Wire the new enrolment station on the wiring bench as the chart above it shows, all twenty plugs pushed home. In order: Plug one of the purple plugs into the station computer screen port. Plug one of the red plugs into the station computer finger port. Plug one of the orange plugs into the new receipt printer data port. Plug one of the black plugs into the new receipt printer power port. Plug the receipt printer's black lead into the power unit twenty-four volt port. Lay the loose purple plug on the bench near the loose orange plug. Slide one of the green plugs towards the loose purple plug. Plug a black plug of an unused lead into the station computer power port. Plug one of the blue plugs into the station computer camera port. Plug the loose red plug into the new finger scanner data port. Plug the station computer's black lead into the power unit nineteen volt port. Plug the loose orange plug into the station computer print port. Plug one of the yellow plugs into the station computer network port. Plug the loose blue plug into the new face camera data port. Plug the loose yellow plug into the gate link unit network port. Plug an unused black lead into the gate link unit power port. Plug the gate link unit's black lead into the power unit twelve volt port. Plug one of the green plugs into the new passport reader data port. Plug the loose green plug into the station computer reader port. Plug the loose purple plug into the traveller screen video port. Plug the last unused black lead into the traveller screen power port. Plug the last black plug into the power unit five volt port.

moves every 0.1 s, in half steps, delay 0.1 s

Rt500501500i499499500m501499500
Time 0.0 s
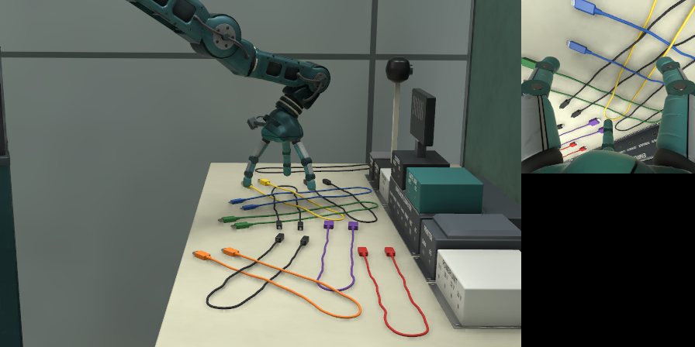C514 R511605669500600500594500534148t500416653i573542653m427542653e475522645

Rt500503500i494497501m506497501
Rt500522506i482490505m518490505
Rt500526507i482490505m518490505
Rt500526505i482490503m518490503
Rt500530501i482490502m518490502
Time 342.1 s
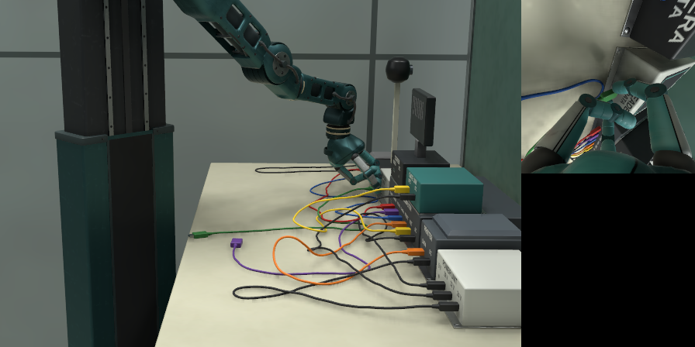C514 R568617694560578484574438474032t500530607i515508647m477513652e503537656

Ri513507505
Ri512507505
R509496504500498500500i511506505
R501498498498488499500i510506505
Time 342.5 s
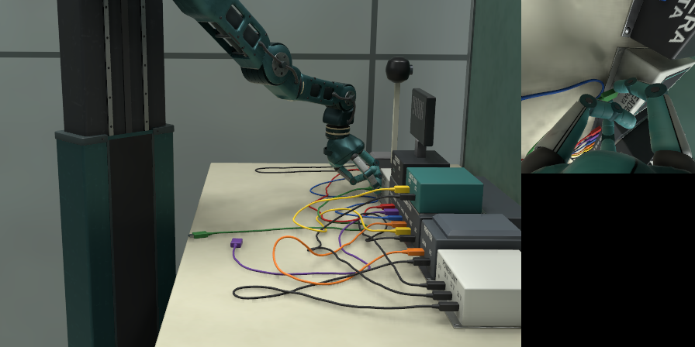C514 R568617694560578484574438474032t500529607i516509648m478513653e502537656

R492500494497478498500i509505504
R488502492497472498500i506504503
R486502493496472499500i498499499
R487500494496472499500i493496499
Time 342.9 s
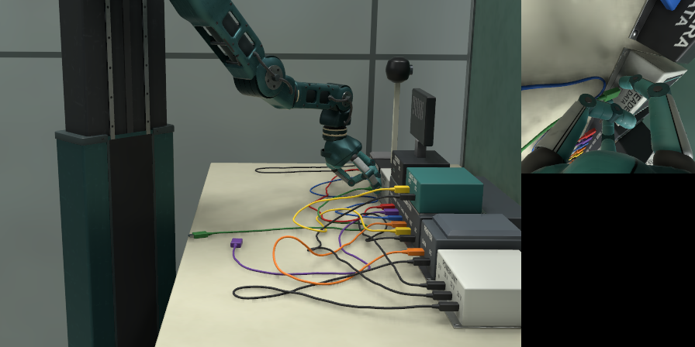C514 R567617693563577492576436487039t500530607i524514653m478513653e498544652

R488500497497474498500i491495499
R492500497497482498500
Ri496497501
hold
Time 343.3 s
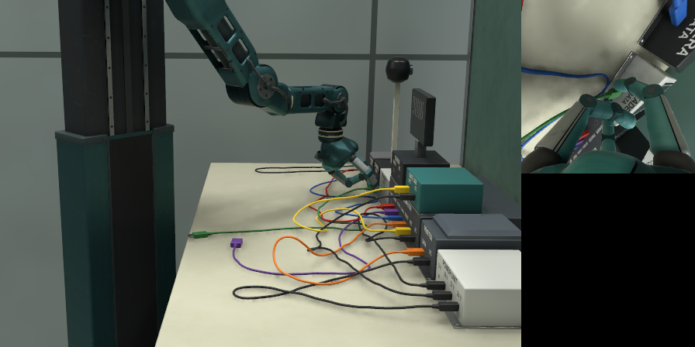C514 R565616693565576500576435500032t500530607i516509652m478513653e494548648

hold
Ri502501500m505497500
hold
R500500500
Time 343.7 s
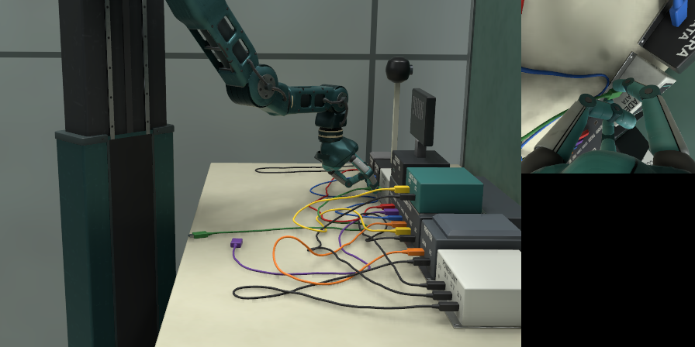C514 R565617693565576500576435500030t500530607i515509653m480512653e494548648

hold
Rm503498499
Rm504498498
hold
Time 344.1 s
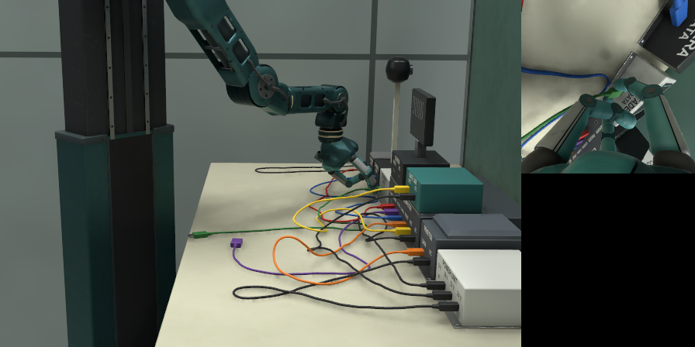C514 R565617693565576500576435500029t500530607i517510652m483510653e494548648

Rm503498498
Rm502499498
Rm501500499
Rm499501500
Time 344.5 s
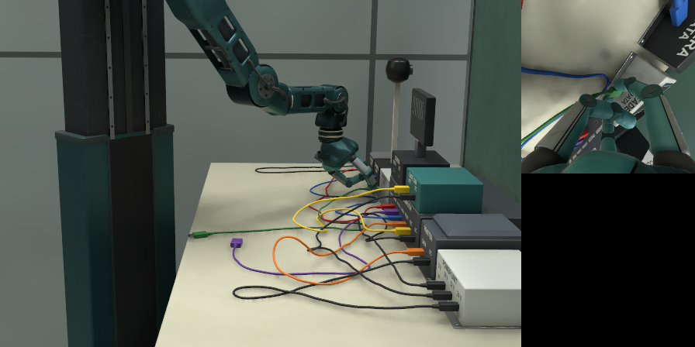C514 R565617693565576500576435500028t500529607i517510653m485509651e494548648

Rm498501502
Rm497502503
Rm497502503
R500502500
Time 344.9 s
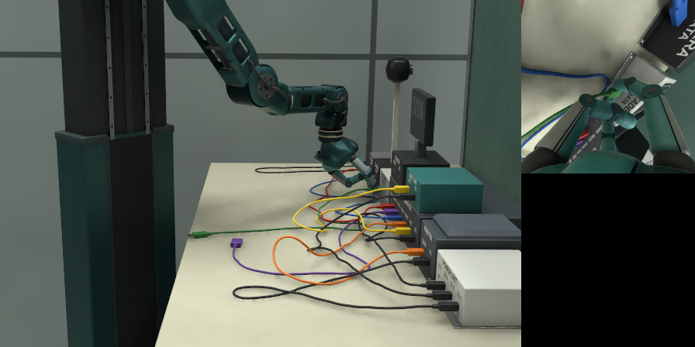C514 R565617693565576500576435500031t500530607i517510653m481511654e494548648

Rm501499500
Rm503498498
hold
Rm503498497
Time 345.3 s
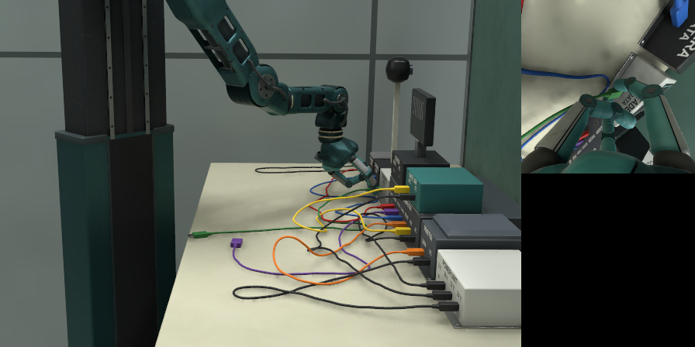C514 R565617693565576500576435500030t500529607i517510653m481511654e494548648

R498500499m503498497
Rm503498497
Ri497498500
Ri485491492m500500501
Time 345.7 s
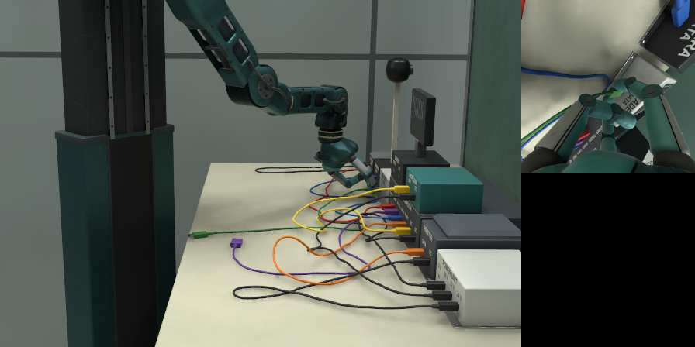C514 R565617693565576500576435500028t500530607i517510653m484509651e494548648

Rm510494498
Ri485491491m514492493
Ri485492490
hold
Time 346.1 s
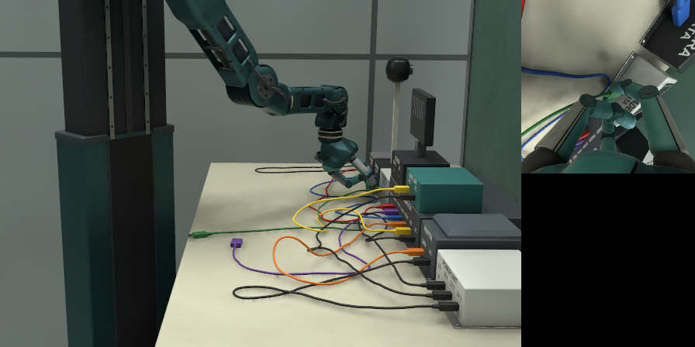C514 R565617692565576500576435500025t500530607i511506650m483510653e494548648

Rm514492492
hold
hold
hold
R501498506501512503500
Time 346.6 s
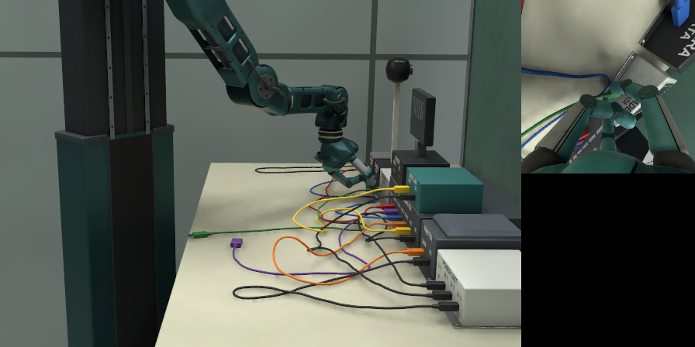C514 R565617693565576500576435500025t500529607i511506650m483510652e494548648

R503498509499522504500
R510498510501518503500
R517498504500508500500
R521498502
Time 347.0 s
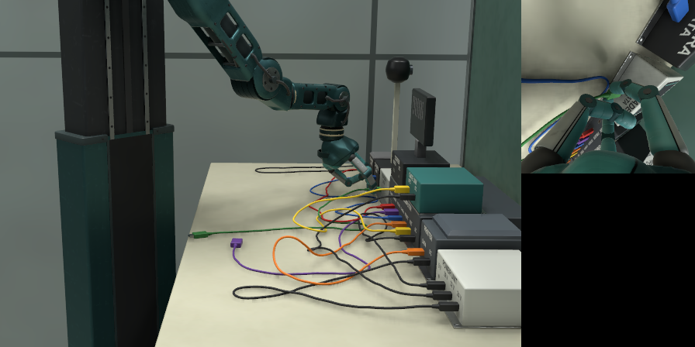C514 R565617694563578493577437492024t500530607i510506649m483510652e497544652

R523496501
R526498501
R524500500
R517500500
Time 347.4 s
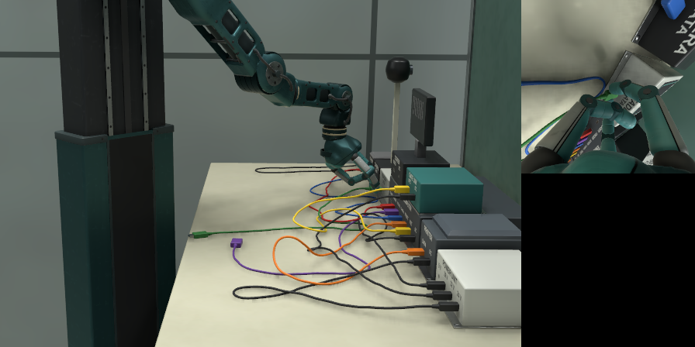C514 R567617694563578493577437492024t500530607i509505649m482511652e500542653

R512498501
hold
R506498499
R498500499
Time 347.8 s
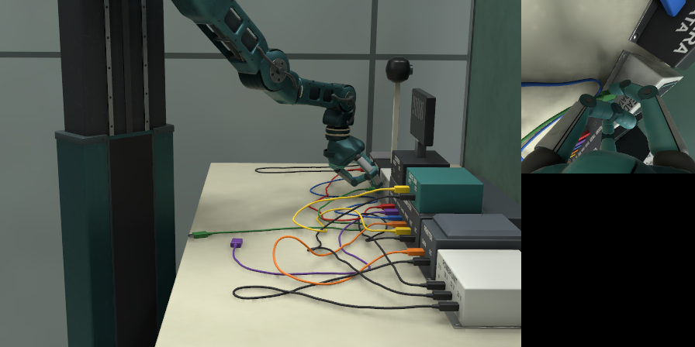C514 R569617694563578493577437492024t500530607i509505648m481511652e501540654

R488500499
R488500499
hold
hold
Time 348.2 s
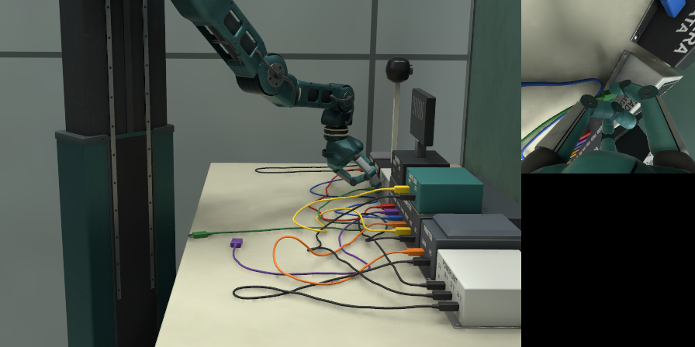C514 R568617694563577493577437491025t500530607i509505649m481511652e499543652

R494500498i503502499m496502500
Ri507504499m493504500
Rm491505499
Ri507504499m492504499
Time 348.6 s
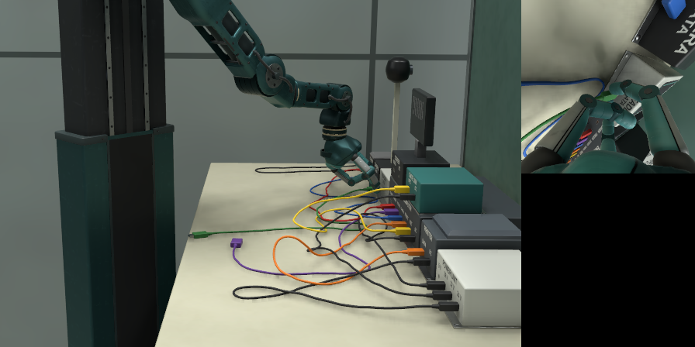C514 R567617694563577493577437492028t500530607i511506647m479512652e499543652

R500500500i503502502m499500500
Ri499499503m504498501
Ri495497502
Ri496498502m504498500
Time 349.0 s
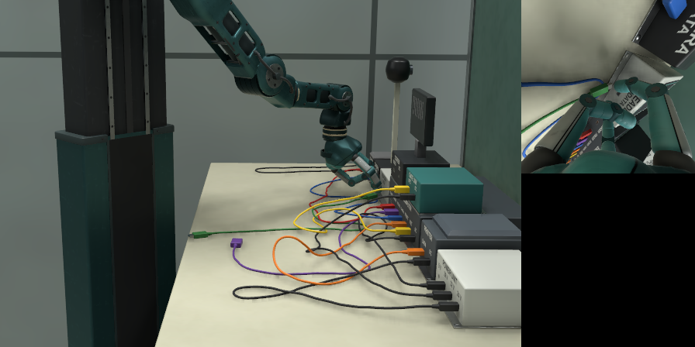C514 R567617694563577493577437492036t500529607i517510649m474515652e498543652

Ri499499503
hold
hold
R490500500501494498500
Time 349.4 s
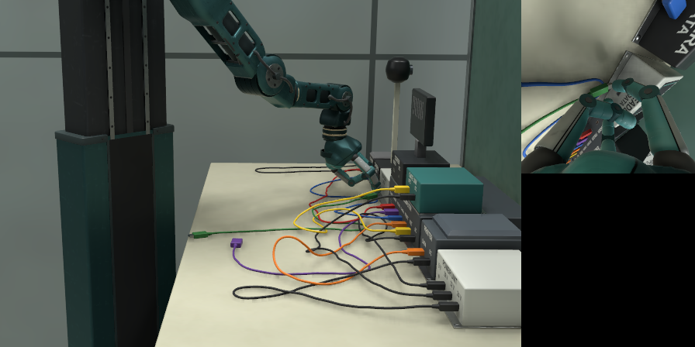C514 R567617694563577493577437492031t500530607i514508653m477513652e498543652

R479500498499486497500
R475498495499484497500
R479496495501486498500
R485498494
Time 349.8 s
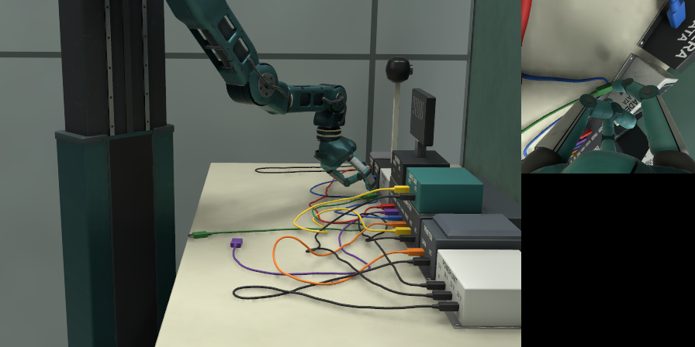C514 R563616693564577498577436498031t500529607i514508653m478513652e494547649

R489500495500496500500
hold
hold
hold
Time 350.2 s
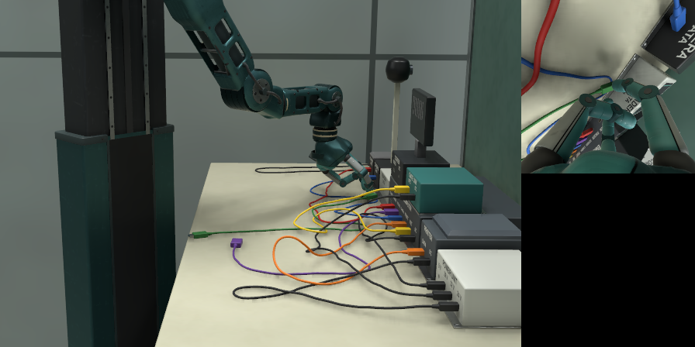C514 R561616693564577500577436500031t500530607i514508653m478513652e492550646

Ri505503500m504498500
hold
hold
hold
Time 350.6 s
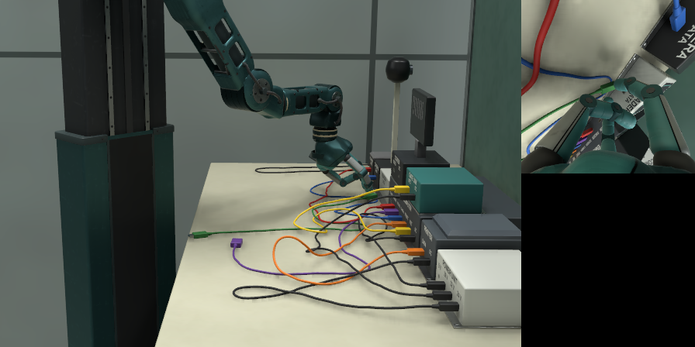C514 R561616693564577500577436500032t500530607i518510653m480511652e492550647

hold
hold
hold
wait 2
R501496496500490500500
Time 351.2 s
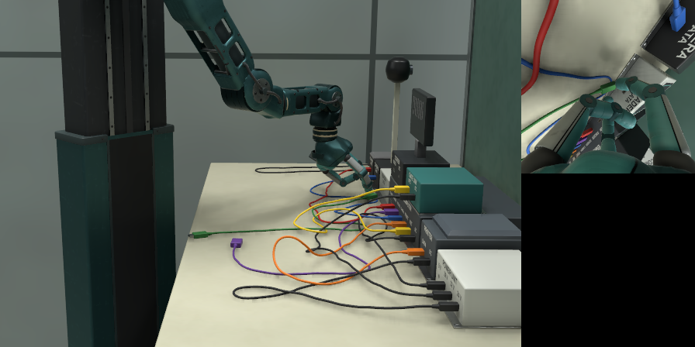C514 R561616693564577500577436500032t500529607i519511653m481511652e492550647

R501494491500478500500
R503492485500466500500
R505492482500460500500
R507490483500460500500
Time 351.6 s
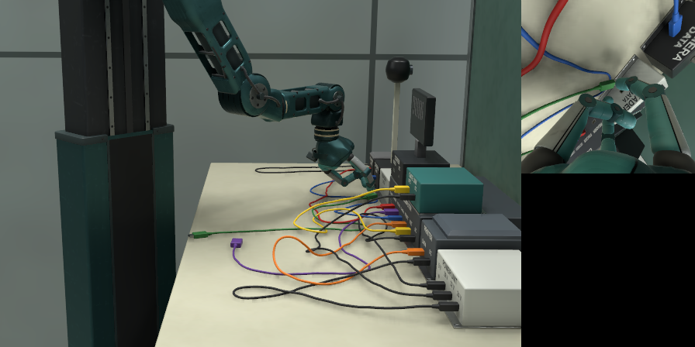C514 R562615691563577512575436513032t500530607i519511653m481511652e490552643

R505492486500464500500
R502494489500472500500
R503496492498482499500
R502498497498490499500
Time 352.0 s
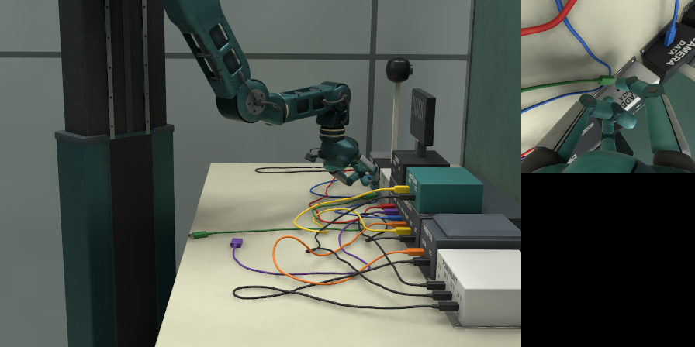C514 R563613689559577526570436530032t500530607i519511653m481511652e490555638

hold
hold
hold
R503510499502496497500
R503520499506490492500
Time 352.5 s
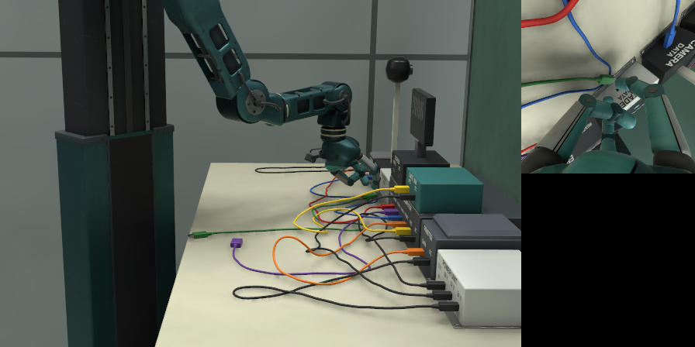C514 R563613689558577527569436533032t500529607i519511653m481511652e490555638

R501528498504490491500
R501528498503492492500
R502524501
R500520500
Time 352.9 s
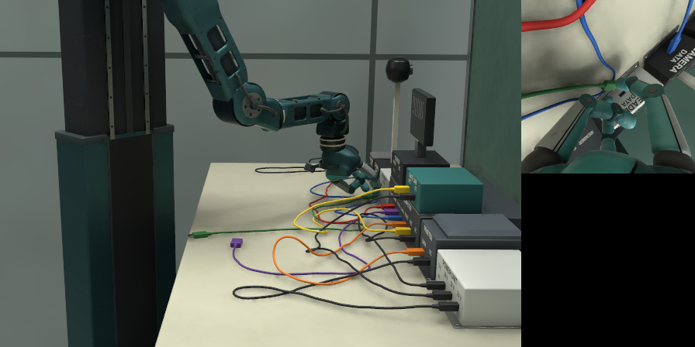C514 R563618689560573533564431535032t500530607i519511653m481511652e488556636

R500510500
R500504500
hold
hold
R500502500
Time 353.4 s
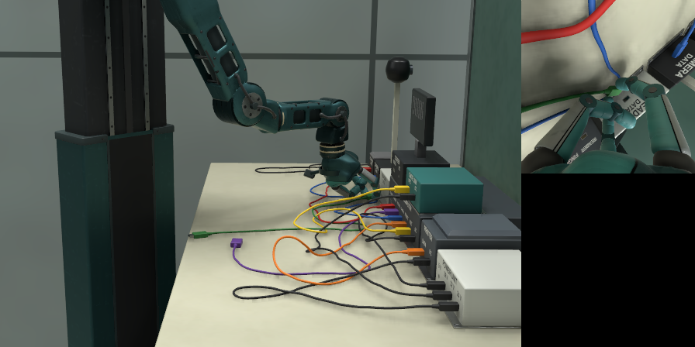C514 R563621689561572533563431535032t500530607i519511653m481511652e488556636

hold
R500502500
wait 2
R500502500500500500500
Ri492495500m507496501
Ri485491492m515491492
Ri485491492m515491492
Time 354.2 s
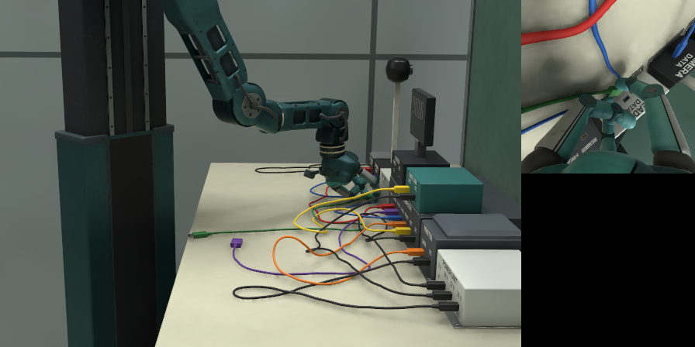C514 R563621689561572534563430535029t500530607i517510653m483510653e488556636

Ri485491491m515491491
Ri485491491m515491491
hold
hold
hold
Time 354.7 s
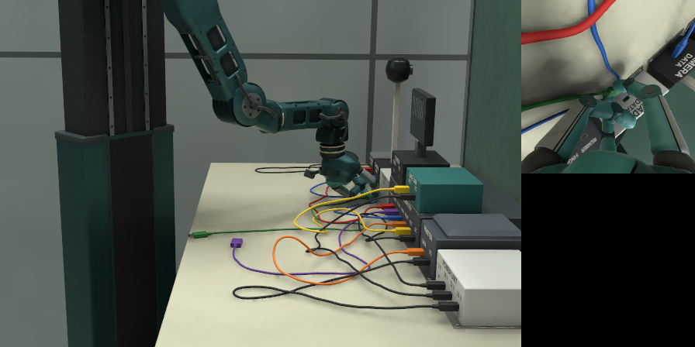C514 R563621689561572534563430535025t500530607i514508651m486508651e488556636

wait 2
R496494502499508502500
R494486505499518502500
R495478511498530503500
R495480514498538503500
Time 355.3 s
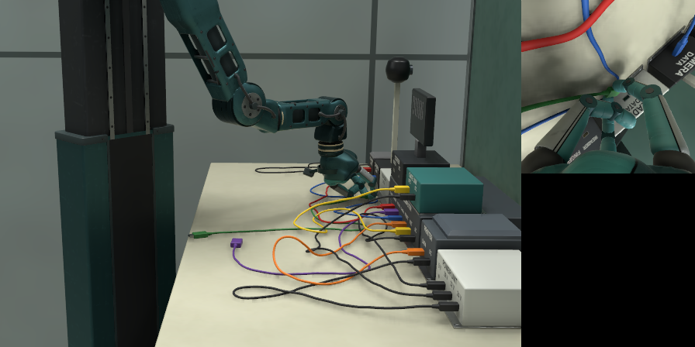C514 R563620689562572530565431532025t500529607i514508651m486508651e488556637

R499484516498542503500
R499490516497544505500
R502492516497540505500
R501496513498534503500
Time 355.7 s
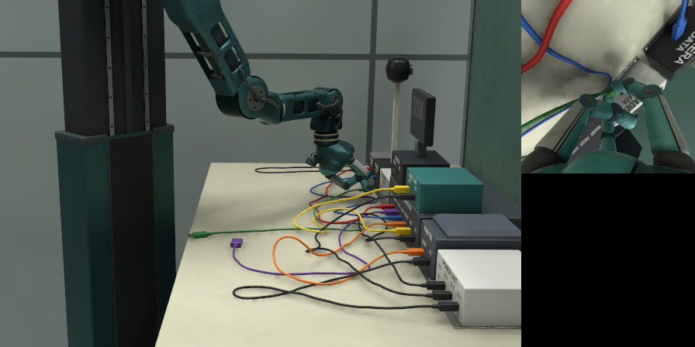C514 R562617691566575510573433513025t500530607i514508651m486508651e490553643

R501498506499522502500
hold
hold
hold
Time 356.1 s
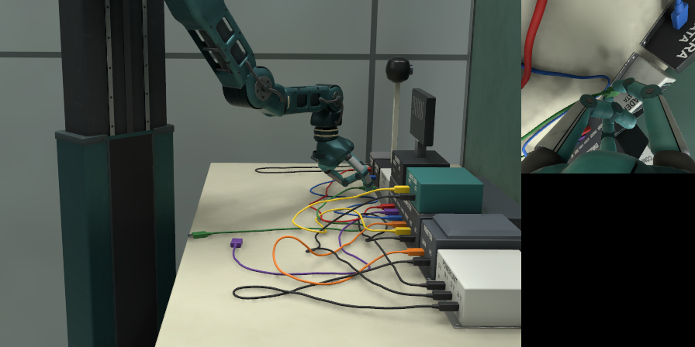C514 R563616693565576498576435501025t500530607i514508651m486508651e492549648

hold
hold
hold
hold
hold
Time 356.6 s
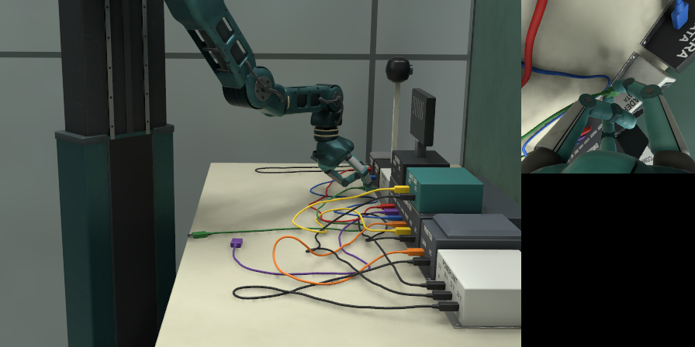C514 R563616693565576498576435501025t500530607i514508651m486508651e492549648

hold
hold
hold
hold
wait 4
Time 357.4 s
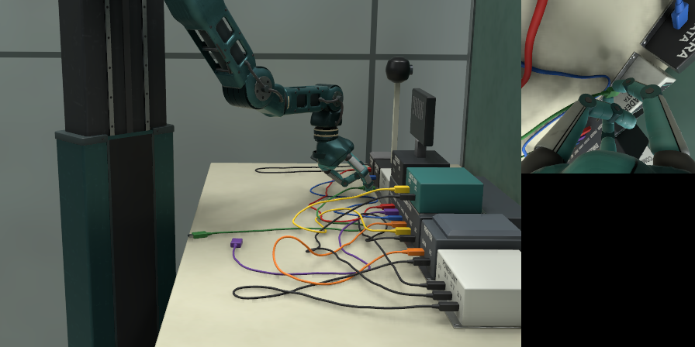C514 R562616693565576498576435501025t500530607i514508651m486508651e492549648

hold
hold
hold
hold
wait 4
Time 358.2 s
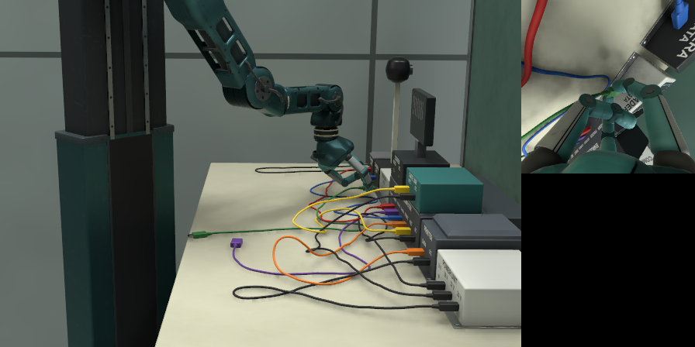C514 R562616693565576498576435501025t500530607i514508651m486508651e492549648

hold
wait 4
R507502500499500497500
R513502502500500493500
R516502501
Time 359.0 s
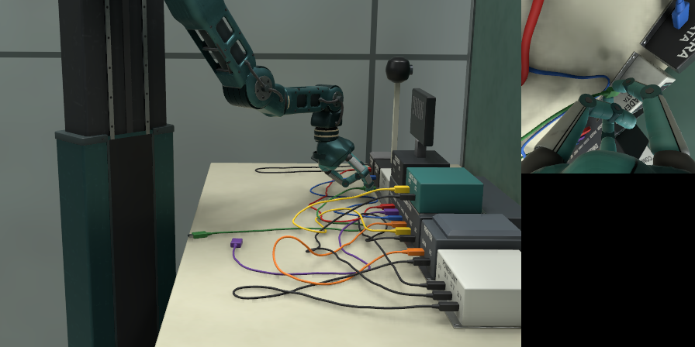C514 R563616693566575498575434502025t500530607i514508651m486508651e493549648

R516500501
R517498500
R514500500
R516500501
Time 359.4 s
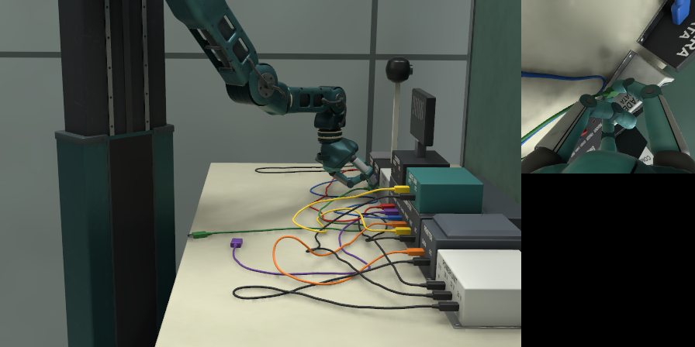C514 R566616693567574498574433502025t500530607i514508651m486508651e494547649

R518500502
R519498501
R519498501
R519498501
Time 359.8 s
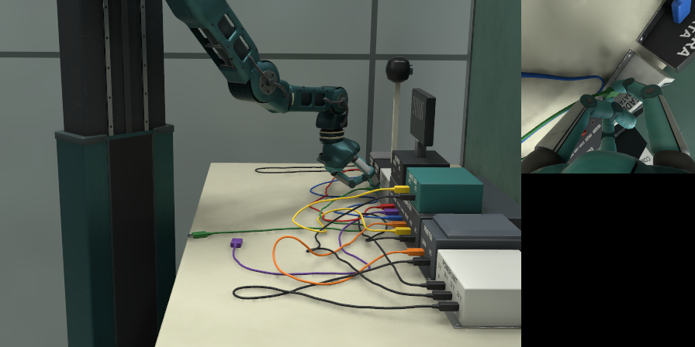C514 R567617693567574498574433502024t500529607i514508651m487508650e496546650

R519500504i488493494
R521500502
hold
R513496502i487493493m510494495
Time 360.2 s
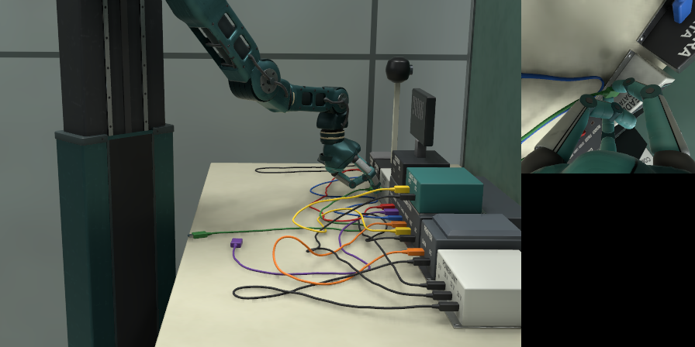C514 R567617693567574498574433502024t500530607i514508651m487508650e496546650

R506496502
hold
R507498500
hold
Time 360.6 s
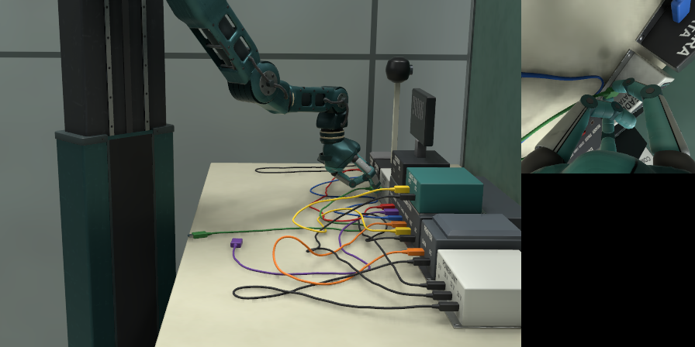C514 R567617693567574498574433502025t500529607i514508650m486508650e496546649

hold
R513500502
R519500501
R523498501
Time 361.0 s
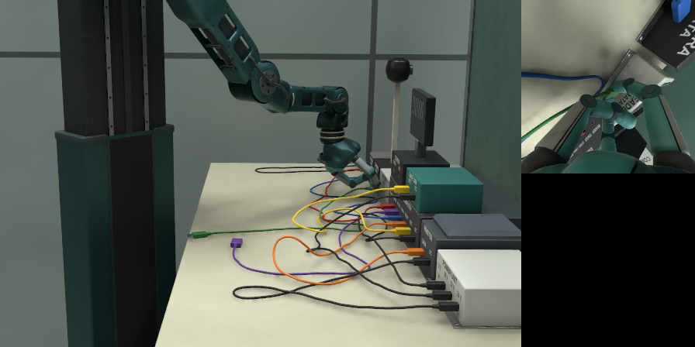C514 R567617693567574498574433502025t500530607i514508650m486508650e496546650

R524498500
R521500502
hold
hold
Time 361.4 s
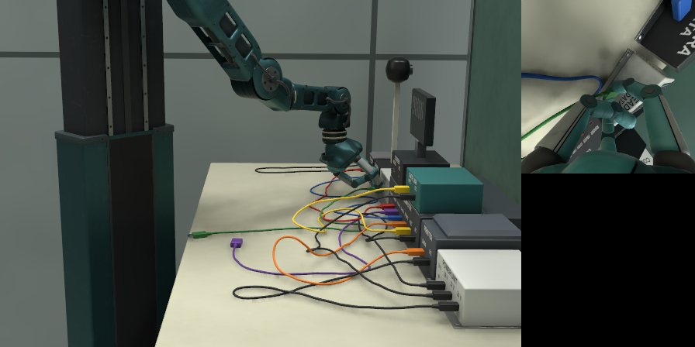C514 R568617693567574498574433502024t500529607i513508650m486508650e497545651

R509498501
R500496500
R500498500
hold
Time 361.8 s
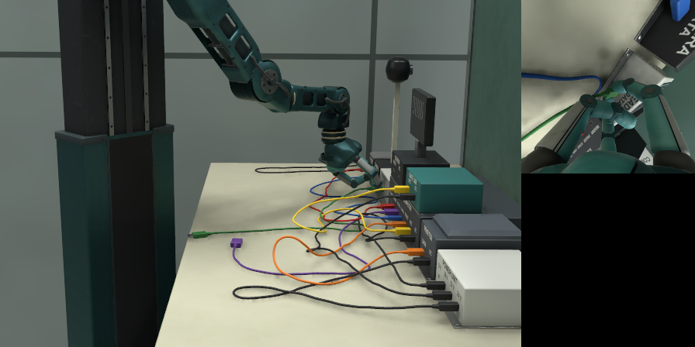C514 R568617693568574498574433502025t500530607i514508650m485508651e496546650

Rm511494495
hold
Ri505503499m494503500
Ri507504499m493504499
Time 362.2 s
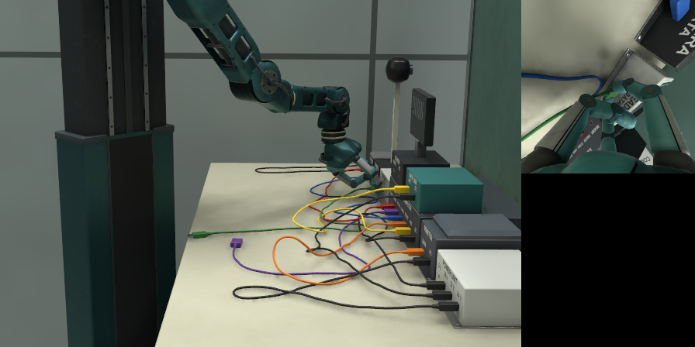C514 R568617693568574498574432501025t500530607i514508650m485508651e496546650

hold
Ri508505500m493504499
Ri502501502m499501501
Ri499500503m502499502
